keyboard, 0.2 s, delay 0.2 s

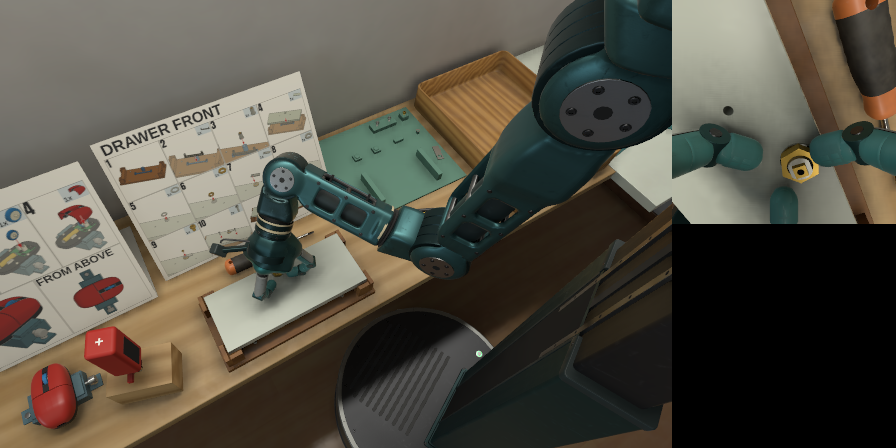R -92 771 362, -1 100 0, 40 0 92, 34, tips 0 -24 137, 23 14 138, -21 12 137. Base. Camera 831, 2 85 53, 100 -3 0

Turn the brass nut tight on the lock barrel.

> a8 s21 x3
